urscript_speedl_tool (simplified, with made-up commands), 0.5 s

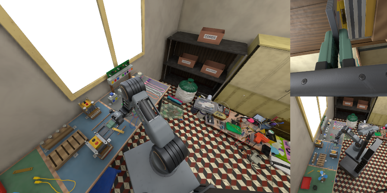R -244 632 287, -58 3 -81, 2 100 3, 7. Base. Camera 763, 0 75 67, 100 0 0

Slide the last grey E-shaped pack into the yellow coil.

speedl(in_tool([-0.010, 0.016, 0.003, 0.04, -0.01, 0.00]), a=5)
rq_move(243)
set_base([0.000, 0.000, 0.000])
